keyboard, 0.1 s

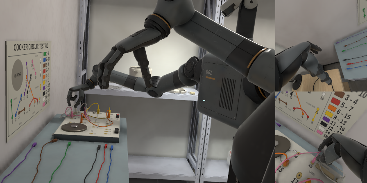R -330 361 1500, -19 95 -26, -95 -24 -21, 6, tips 17 30 124, 25 62 124, 6 44 75, -13 41 67. L -20 95 665, 0 100 0, 93 0 36, 96, tips 17 13 122, 29 -106 123, 6 -107 125, -18 -107 121. Base. Camera 468, 1 17 99, 100 -8 0

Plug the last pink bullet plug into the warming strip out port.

R> f2 w1 k3 e5 l3 x1
